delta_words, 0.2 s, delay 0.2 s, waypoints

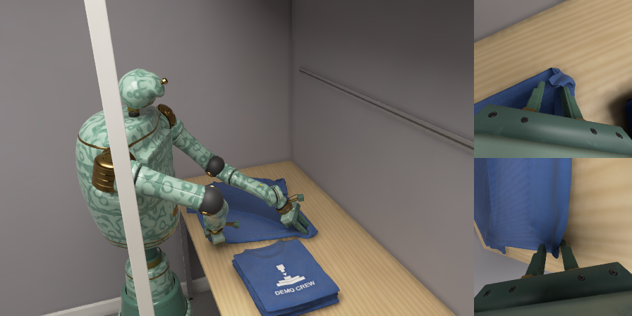R -134 1045 1523, -5 83 56, 30 55 -78, 28. L 244 1040 1576, 65 76 -1, -31 25 -92, 33. Base. Camera 1072, -2 41 91, 100 4 0

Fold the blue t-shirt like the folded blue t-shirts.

R right 3 up 55 near 25 tipaway 0 L left 33 up 54 near 1 B500501500
